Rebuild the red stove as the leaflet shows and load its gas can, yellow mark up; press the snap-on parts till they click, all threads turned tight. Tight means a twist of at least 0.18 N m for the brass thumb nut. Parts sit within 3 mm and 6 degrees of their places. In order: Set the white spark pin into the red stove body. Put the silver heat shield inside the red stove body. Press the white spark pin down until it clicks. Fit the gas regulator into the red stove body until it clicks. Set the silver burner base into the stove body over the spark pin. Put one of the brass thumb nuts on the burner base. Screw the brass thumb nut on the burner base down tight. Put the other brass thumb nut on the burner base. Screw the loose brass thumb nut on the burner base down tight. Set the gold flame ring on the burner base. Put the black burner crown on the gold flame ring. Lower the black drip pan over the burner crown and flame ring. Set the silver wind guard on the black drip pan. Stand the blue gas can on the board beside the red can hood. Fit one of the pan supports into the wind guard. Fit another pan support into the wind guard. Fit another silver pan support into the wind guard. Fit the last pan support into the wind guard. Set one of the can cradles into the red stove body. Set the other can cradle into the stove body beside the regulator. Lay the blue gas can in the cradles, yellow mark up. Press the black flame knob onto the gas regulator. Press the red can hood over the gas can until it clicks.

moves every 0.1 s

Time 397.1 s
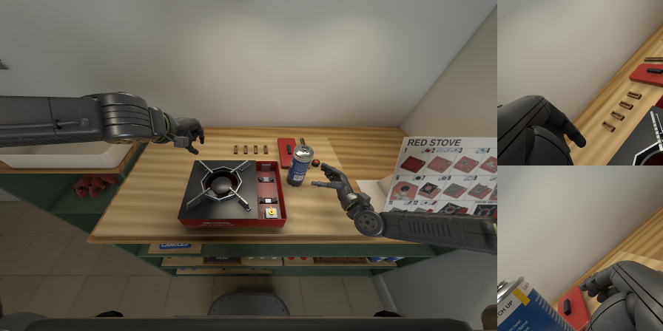C548 R561614340420513558559500581081t512489603i518587605m503590605r489590602l477587586e624561261 L463577337512598515471518406014t513480604i512442606m505464562r492466555l482467550e385527271 E500548

L444462509504508501500
L444462509504508501500
L444462509505508501500
L443463509505507501500
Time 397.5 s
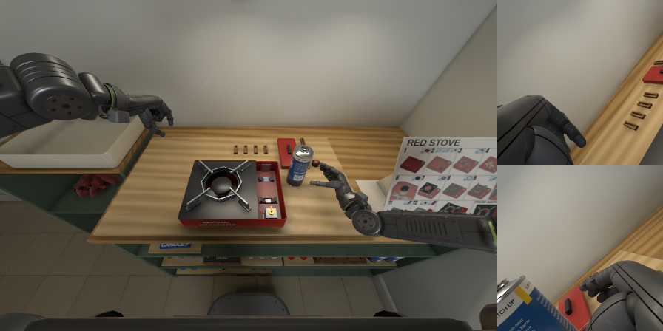C548 R561614340420513558559500581081t512489603i518587605m503590605r489590602l477587586e623561262 L443564341514597519463523410014t513480604i512442606m505464562r492466555l482467550e376535258 E500548

L444462509505507501500
L444462509504507501500
L444462509505508501500
L447464508505508501500
